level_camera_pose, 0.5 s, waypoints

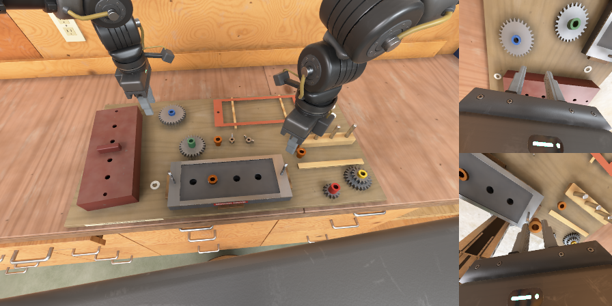R 155 399 287, 1 100 0, 65 -1 76, 25. L -227 418 438, 0 100 0, 11 0 -99, 38. Base. Head -9 57. Camera 563, 0 84 55, 100 0 0
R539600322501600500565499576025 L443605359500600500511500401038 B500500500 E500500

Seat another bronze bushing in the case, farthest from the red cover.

R520616315500600500564500577000 L443605359499600500510500401038
